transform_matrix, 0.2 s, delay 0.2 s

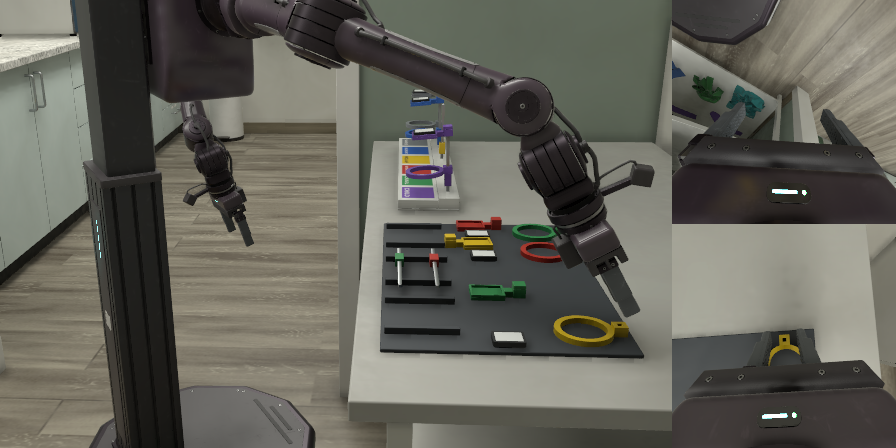R 326 -839 878, 43 -26 -86, -53 -85 0, 36. L 220 268 638, 30 0 -96, 0 100 0, 110. Base. Camera -431 -1476 1305, 44 83 -33, 88 -47 -1
right matrix: 0.735 -0.526 0.428 0.326 -0.456 -0.850 -0.263 -0.839 0.502 -0.002 -0.865 0.878; gripper: 0.036
left matrix: -0.955 -0.004 0.295 0.220 -0.003 1.000 0.001 0.268 -0.295 0.000 -0.955 0.638; gripper: 0.110
base: 0.000 0.000 0.000

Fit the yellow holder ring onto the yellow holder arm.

right matrix: 0.734 -0.528 0.427 0.326 -0.457 -0.849 -0.265 -0.840 0.502 0.000 -0.865 0.872
left matrix: -0.955 -0.004 0.295 0.220 -0.004 1.000 0.000 0.268 -0.295 -0.001 -0.955 0.638
